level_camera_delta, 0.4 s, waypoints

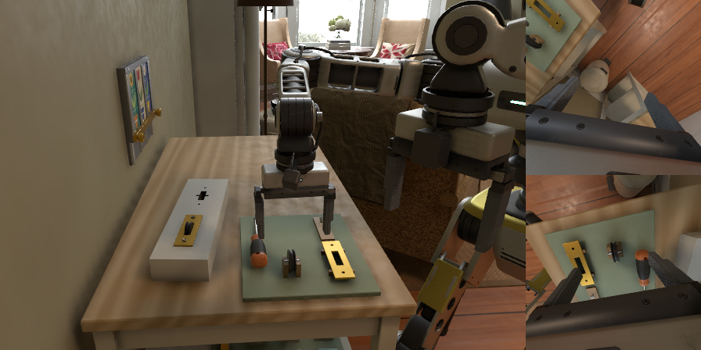R 56 374 639, 2 100 -1, -100 1 -9, 110. L 205 233 423, 0 100 0, 59 0 -81, 110. Base. Camera 483, 0 39 92, 100 0 0

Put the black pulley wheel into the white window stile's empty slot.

R498500499501502502500 L500501500 B500500500
